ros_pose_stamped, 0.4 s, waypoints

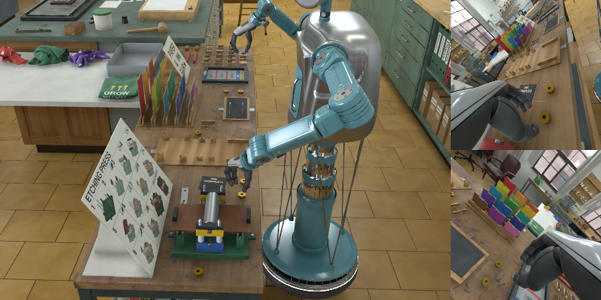R 345 -421 210, 0 0 -100, 100 0 0, 27, tips 14 26 124, 21 68 125, 4 68 125. L 342 422 52, 1 0 -100, -69 72 0, 34, tips 15 -23 124, 24 -71 125, 6 -72 125. Base. Camera 340 1636 949, 3 -85 -53, -100 -4 0
right_pose: {position: {x: 0.3448, y: -0.4205, z: 0.2101}, orientation: {x: -0.708, y: -0.706, z: 0.000, w: 0.001}}
right_gripper: {position: 0.0272}
right_thumb: {thumb_x: 0.0145, thumb_y: 0.0256, thumb_z: 0.1240}
right_index: {index_x: 0.0210, index_y: 0.0676, index_z: 0.1251}
right_middle: {middle_x: 0.0038, middle_y: 0.0679, middle_z: 0.1253}
left_pose: {position: {x: 0.3417, y: 0.4222, z: 0.0523}, orientation: {x: -0.372, y: 0.928, z: -0.002, w: 0.003}}
left_gripper: {position: 0.0342}
left_thumb: {thumb_x: 0.0150, thumb_y: -0.0227, thumb_z: 0.1242}
left_index: {index_x: 0.0236, index_y: -0.0713, index_z: 0.1252}
left_middle: {middle_x: 0.0064, middle_y: -0.0724, middle_z: 0.1251}
base: {forward: 0.0000, left: 0.0000, turn_left: 0.000}

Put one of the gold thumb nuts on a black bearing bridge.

right_gripper: {position: 0.0274}
right_thumb: {thumb_x: 0.0146, thumb_y: 0.0255, thumb_z: 0.1240}
right_index: {index_x: 0.0210, index_y: 0.0672, index_z: 0.1250}
right_middle: {middle_x: 0.0038, middle_y: 0.0681, middle_z: 0.1254}
left_pose: {position: {x: 0.3382, y: 0.4185, z: 0.0434}, orientation: {x: -0.372, y: 0.928, z: -0.002, w: 0.002}}
left_gripper: {position: 0.0376}
left_thumb: {thumb_x: 0.0148, thumb_y: -0.0211, thumb_z: 0.1246}
left_index: {index_x: 0.0236, index_y: -0.0731, index_z: 0.1252}
left_middle: {middle_x: 0.0063, middle_y: -0.0733, middle_z: 0.1254}
